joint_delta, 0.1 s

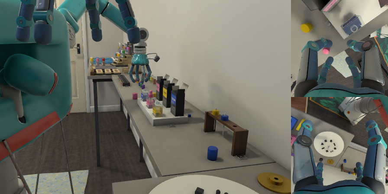R joints 104 56 -55 121 123 -102 5, 294 -140 324, 0 0 -100, 0 100 0, 126, tips 0 -73 123, 72 0 123, 0 72 123, -72 0 123. L joints 23 125 -63 96 -51 56 -88, 233 678 116, 1 -2 -100, 48 -88 2, 46, tips 0 30 123, 29 0 123, 0 -30 123, -30 0 123. Torso joints 468. Base. Camera 424 -423 321, -14 96 -25, 99 15 1

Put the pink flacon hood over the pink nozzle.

L490477458420544497498499t500500500i500500500m500499500r500500499 B500500500
